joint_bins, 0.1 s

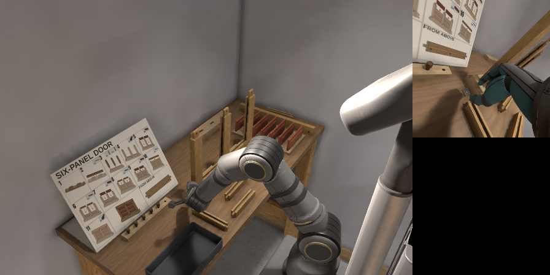R joints -18 32 -12 117 85 -36 -29, 535 -64 74, 28 -15 -95, 54 -79 28, 16, tips 13 19 105, 13 60 106, 6 36 62. Torso joints 590. Base. Camera -64 662 979, 48 -67 -56, -81 -58 0

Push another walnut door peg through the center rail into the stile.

129 133 131 118 138 126 104 51 128 128 128 128 128 128 128 128 128 128 128 128 128
